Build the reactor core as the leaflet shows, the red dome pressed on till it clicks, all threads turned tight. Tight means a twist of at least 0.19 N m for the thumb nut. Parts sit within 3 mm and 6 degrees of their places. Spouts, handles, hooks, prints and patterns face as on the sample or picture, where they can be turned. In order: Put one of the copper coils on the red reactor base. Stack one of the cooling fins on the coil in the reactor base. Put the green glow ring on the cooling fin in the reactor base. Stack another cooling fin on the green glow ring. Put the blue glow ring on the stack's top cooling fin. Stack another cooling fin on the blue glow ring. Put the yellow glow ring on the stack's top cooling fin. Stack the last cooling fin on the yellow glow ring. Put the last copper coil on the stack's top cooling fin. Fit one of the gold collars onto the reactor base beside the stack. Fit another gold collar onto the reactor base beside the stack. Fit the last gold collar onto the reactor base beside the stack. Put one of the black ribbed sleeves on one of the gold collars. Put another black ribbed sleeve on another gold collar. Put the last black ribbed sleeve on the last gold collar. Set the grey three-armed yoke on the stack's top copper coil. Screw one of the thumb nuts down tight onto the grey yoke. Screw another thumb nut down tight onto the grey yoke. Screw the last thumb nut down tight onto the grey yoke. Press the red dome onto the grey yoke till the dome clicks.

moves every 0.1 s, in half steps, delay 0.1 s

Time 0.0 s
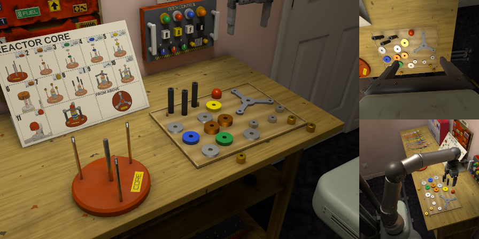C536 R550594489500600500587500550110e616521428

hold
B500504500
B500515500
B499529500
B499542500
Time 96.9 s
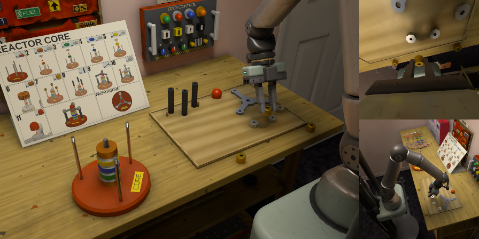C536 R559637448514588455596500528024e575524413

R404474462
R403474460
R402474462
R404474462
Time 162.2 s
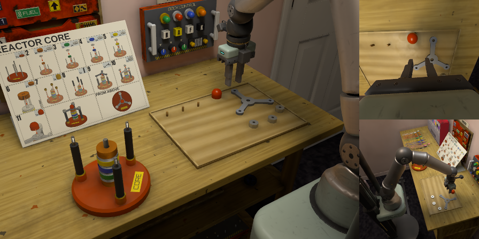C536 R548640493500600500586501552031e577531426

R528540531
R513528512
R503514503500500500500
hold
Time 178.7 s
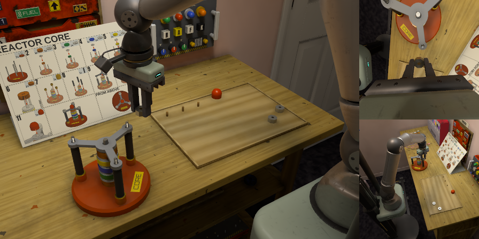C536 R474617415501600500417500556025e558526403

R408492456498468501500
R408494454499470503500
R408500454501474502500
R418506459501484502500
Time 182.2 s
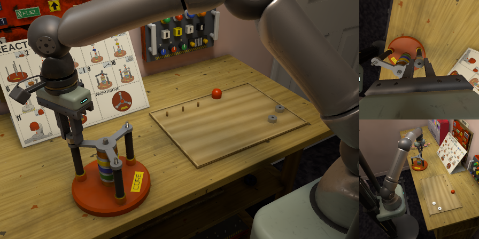C536 R443622398500600500424500565025e531543401

R500500500500602500500
R500500500500604500500
R500500500500604500500
R500500500500604500500
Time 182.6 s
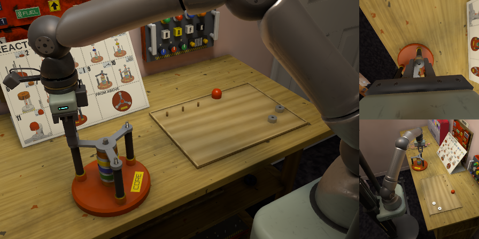C536 R443623398500600500493500600025e531542396

R500500500500606500500
R500500500500604500500
R500500500500604500500
R500500500500604500500
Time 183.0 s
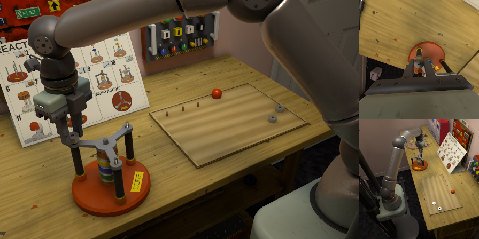C536 R443623398500600500567500574025e530541390

R500500500500604500500
R500500500500604500500
R500500500500606500500
R500500500500604500500
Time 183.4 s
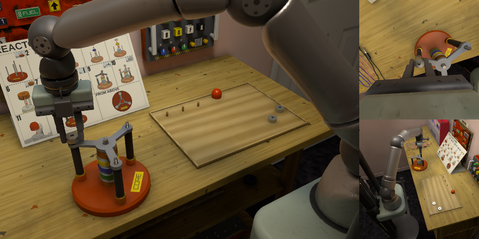C536 R443623398500600500600500503025e530541385

R500500500500604500500
R500500500500604500500
R500500500500604500500
R500500500500602500500
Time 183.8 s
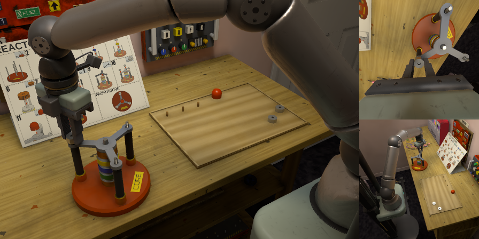C536 R443623398500600500572500430025e529541380

R500500500500592500500
R500500500500574500500
R498500501500542500500
R498500501500514500500
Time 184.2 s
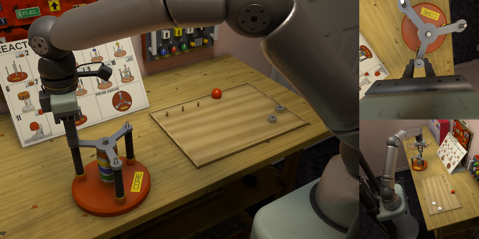C536 R443623398500600500526500403025e528542377

hold
hold
R500500500500474500512
R498500501500444500500
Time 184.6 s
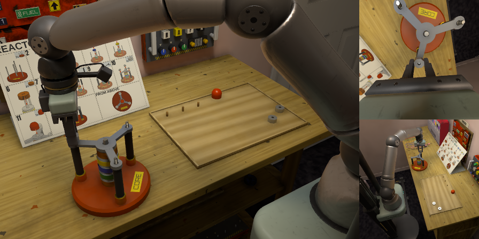C536 R443623398500600500532500405030e528541377

R500500500500420500500
R500500500500406500500
R500500500500400500500
R500500500500398500500
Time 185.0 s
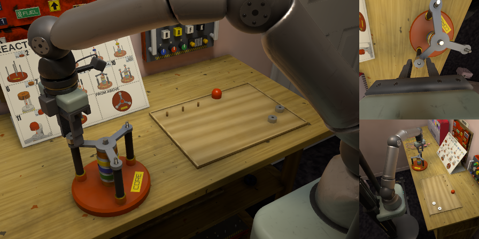C536 R443623399500600500584500446037e529541381

R500500500500396500500
R500500500500398500500
R500500500500398500500
R500500500499398498500
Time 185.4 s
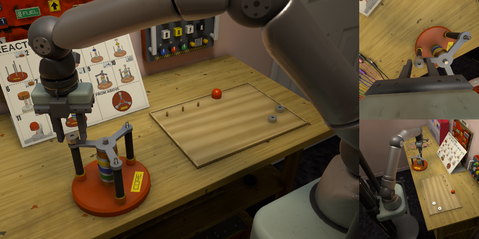C536 R443623398500600500597500523037e530540386

R500502500499398498500
R500502500500398500500
R500498500500398500500
R500498500500398500500
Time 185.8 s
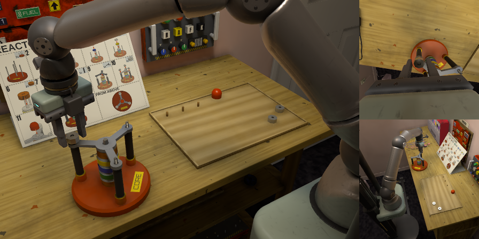C536 R443623398500600500553500585037e530541391

R500502500500398500500
R500500500500398500500
R500500500500398500500
R500500500500398500500
